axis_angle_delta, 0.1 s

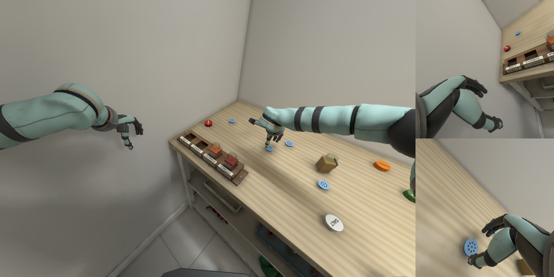R 630 -252 48, 0 0 -100, 64 -77 0, 50, tips 13 8 105, 17 71 105, 3 71 105. L 485 276 178, 0 0 -100, -100 0 0, 57, tips 13 -5 105, 18 -74 106, 3 -74 105. Base. Camera 159 7 494, 73 5 -68, 6 -100 -1

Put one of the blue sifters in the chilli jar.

right position: 0.1 0.1 -2.4; gripper: 4.3; thumb: 0.0 0.5 0.0; index: 0.0 -0.5 0.0; middle: 0.0 -0.5 0.1
left position: 0.0 0.0 0.0; gripper: 5.7; thumb: 0.0 0.0 0.0; index: 0.0 0.0 0.0; middle: 0.0 -0.1 0.0
base: 0.0 0.0 0.0
